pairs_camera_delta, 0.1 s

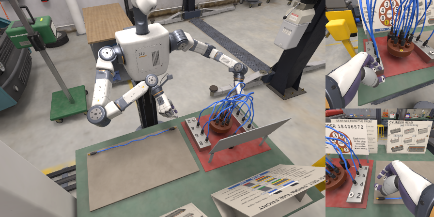R 72 30 960, 60 54 59, 4 72 -69, 8, tips 15 30 124, 16 64 126, 6 44 74, -10 40 66, -22 39 60. L 437 -47 1150, -49 73 47, -38 -66 64, 9, tips 15 -30 124, 15 -64 125, 6 -44 74, -10 -41 66, -21 -39 60. Base. Camera 902, -4 -68 -73

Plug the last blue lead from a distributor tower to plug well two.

R: position x=-47 y=+22 z=-8 rotation rx=-0.6 ry=-9.2 rz=+2.5 grip=-1 thumb thumb_x=+0 thumb_y=+0 thumb_z=+0 index index_x=+0 index_y=+0 index_z=+0 middle middle_x=+0 middle_y=+0 middle_z=+0 ring ring_x=+0 ring_y=+0 ring_z=+0 little little_x=+0 little_y=+0 little_z=+0 | L: position x=-42 y=+3 z=-5 rotation rx=+2.8 ry=+6.4 rz=-4.1 grip=-1 thumb thumb_x=+0 thumb_y=+0 thumb_z=+0 index index_x=+0 index_y=+0 index_z=+0 middle middle_x=+0 middle_y=+1 middle_z=+0 ring ring_x=+0 ring_y=+0 ring_z=-1 little little_x=+0 little_y=+0 little_z=+0
